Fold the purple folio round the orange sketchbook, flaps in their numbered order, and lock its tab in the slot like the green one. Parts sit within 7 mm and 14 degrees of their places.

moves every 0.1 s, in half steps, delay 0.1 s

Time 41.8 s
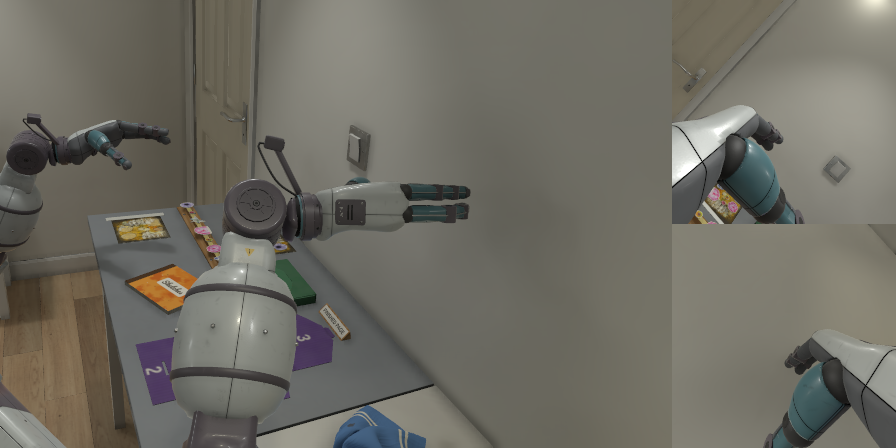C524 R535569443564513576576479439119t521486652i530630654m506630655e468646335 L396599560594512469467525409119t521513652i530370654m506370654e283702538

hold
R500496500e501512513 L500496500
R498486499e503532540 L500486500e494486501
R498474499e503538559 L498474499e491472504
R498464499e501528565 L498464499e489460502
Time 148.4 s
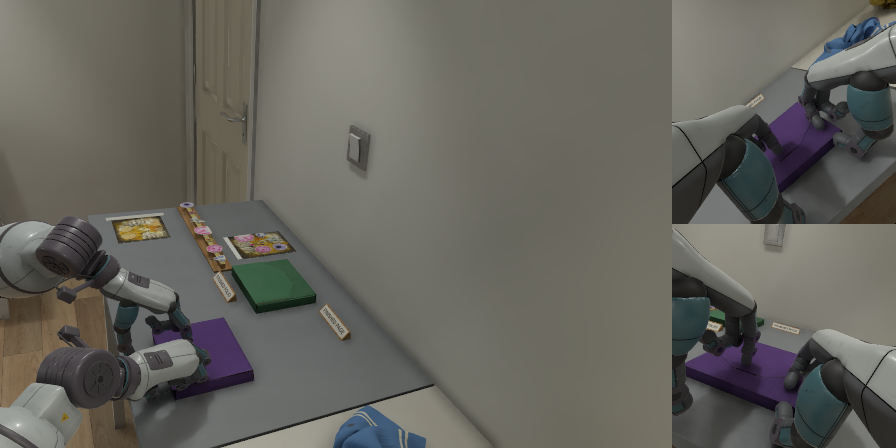C524 R443672449503588547583471548010t524536634i526579635m509554593e379660306 L428667468510600502404510474055t521493653i522391655m509446593e303660511

Rt500506498
Rt500506498 L498510499
L498510499i501509500
hold
Rt500507497 Li501508500
Li501507500
Li501506500
L502510501
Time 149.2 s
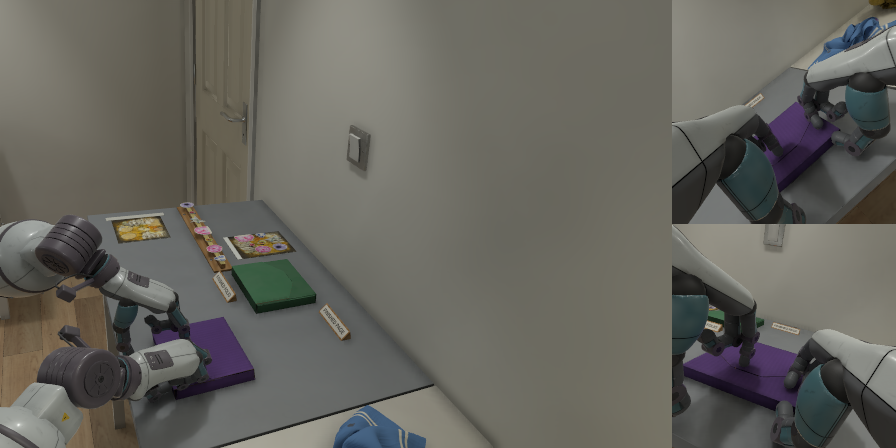C524 R444672449504588547583471548010t524537634i526579635m509554593e379660306 L427667468509600502404509474053t521493653i522393655m509446593e303660511

L503512502i500505500
Rt501507497i499502503 L503514502
L503518502i500504500
L505520503i501503501
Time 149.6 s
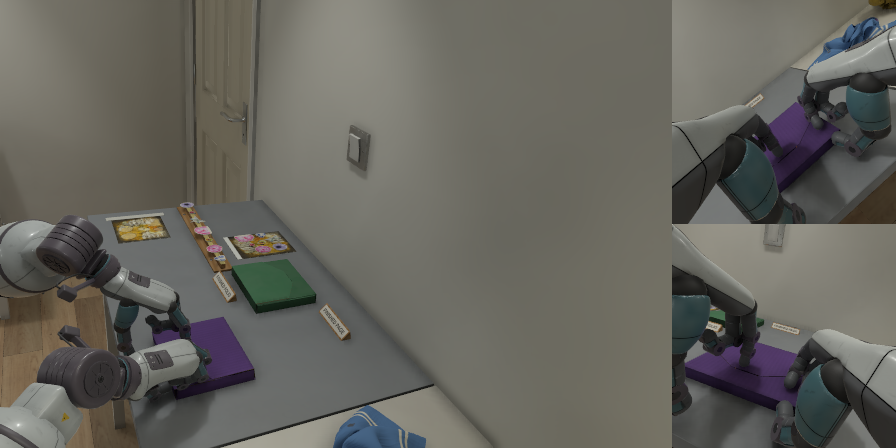C524 R444672449504588547583471548010t524537634i526580636m509554593e379660306 L428667468509600502404510474053t521493653i521395654m509446593e303660511

Rt501507496 L503524502i501502501
Rt501507496 L502528504i501500501
Ri499501502 L502530504i501499501
Li501498500
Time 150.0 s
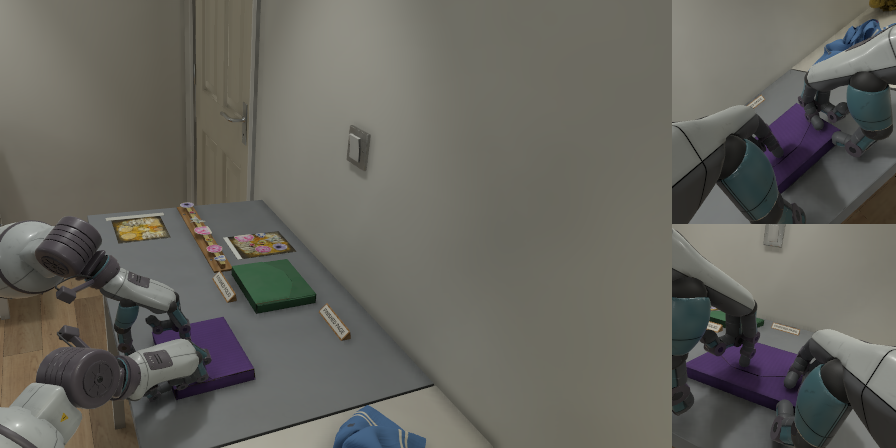C524 R443672449504588547583471548009t524538633i526580636m509554593e379660306 L428667468512599502404512474052t521493653i522396655m509446593e302660511

Ri499500501 L503530502i500497500
Li500496500
Li500495501
Ri499499501
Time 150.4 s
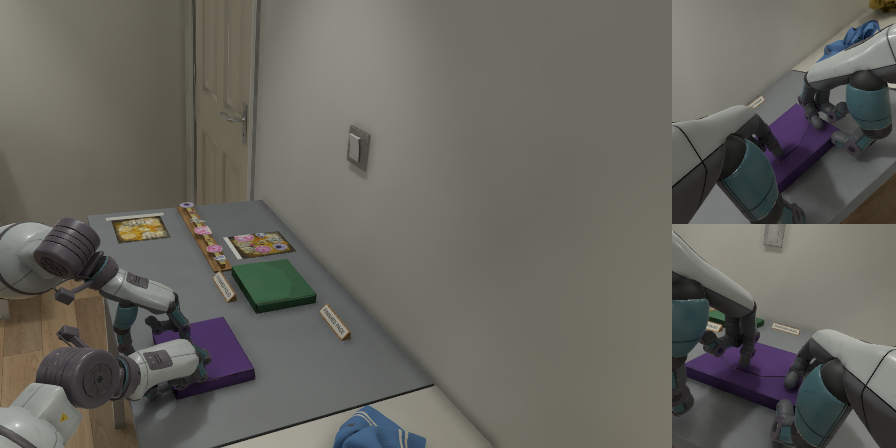C524 R443672449504588547583471548009t524538633i526580636m509554593e379660306 L428667468512599502404512474052t521493653i521395655m509446593e302660511

Rt500506498 L504520505i501494500
Ri500498500 L505514503i501493500
L507506504
L507500504i501494500
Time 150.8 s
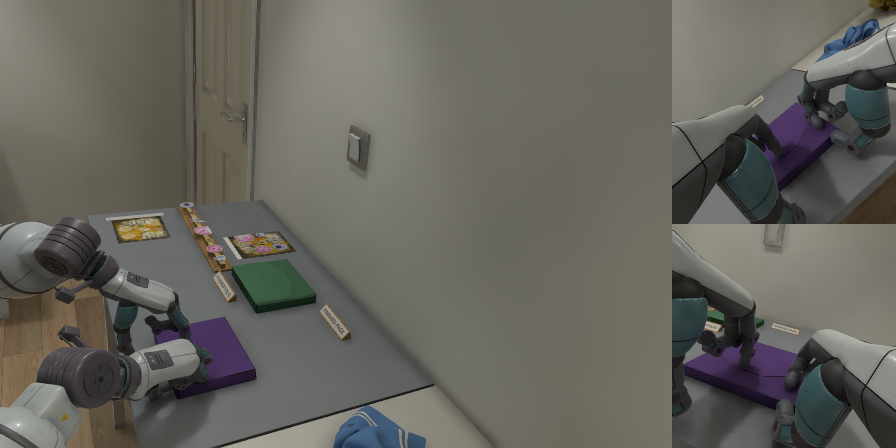C524 R444672449504588547583471548009t524539633i526581636m509554593e380660306 L428667468510599502404510474054t521493653i522391655m509446593e303660511

R503508502i500497500 L515498507
Ri500496500 L523498512i500498499
Rt500505498 L526498514i499503500
Ri500496499 L525500513
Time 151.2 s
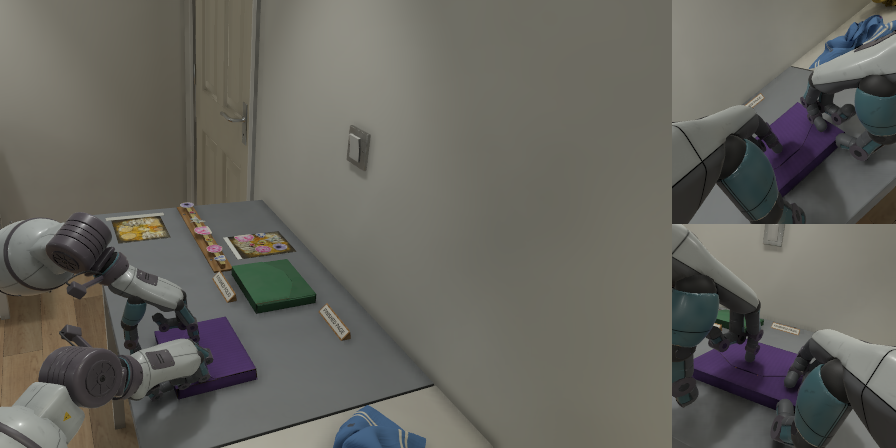C524 R444672450504588547583471548009t524538633i526580636m509554593e380660306 L432667471507600502404507474056t521493653i522389655m509446593e307659511

Ri500496499 L516502508i499503500
Ri500495499
Rt500505499 Li500501500
Rt500504499
hold
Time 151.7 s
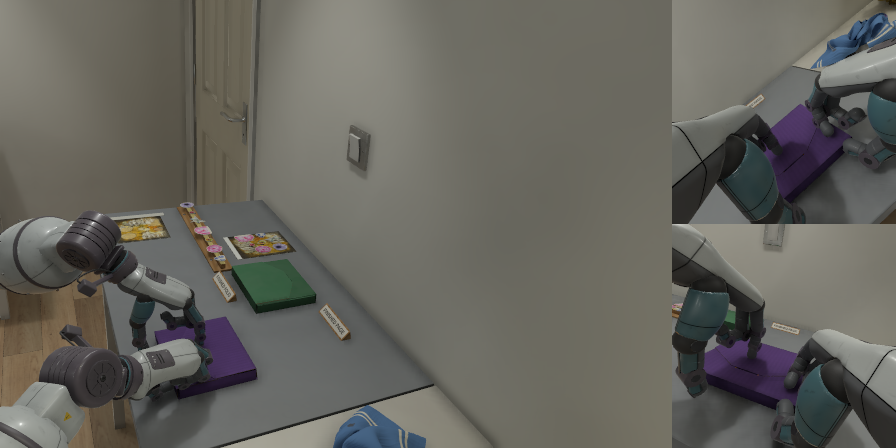C524 R444672450503588547583471548007t524539633i526578635m509554593e380659306 L433667471507600502404507474054t521493653i521391655m509446593e308658511

R500504500 L502498501
R498500499 L502496501
R497496498t500503499 L502496501
R494492498i500499500 L500496500
Rt500501500i500501500
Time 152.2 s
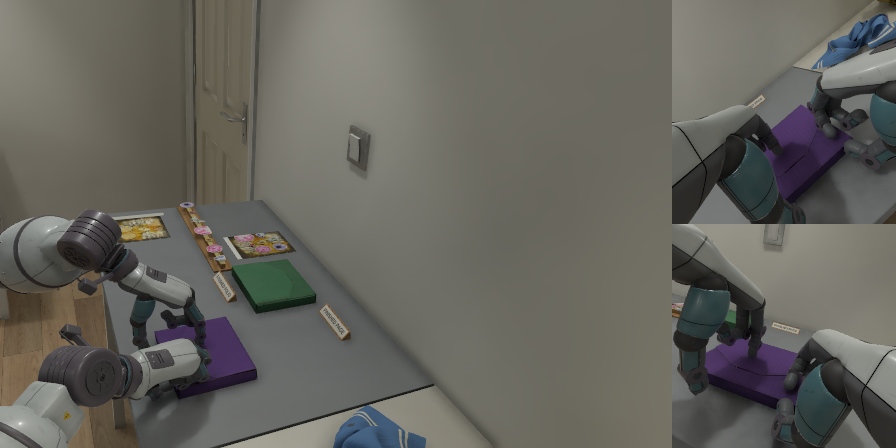C524 R444672449503588547583471548004t524541632i526576635m509554593e380659306 L434666472507600502404507474054t521493653i521391655m509446593e309658512

Rt500498501i500502500
Rt500496501i500502500
hold
R501500498i500501500 Lt500503500i500497500
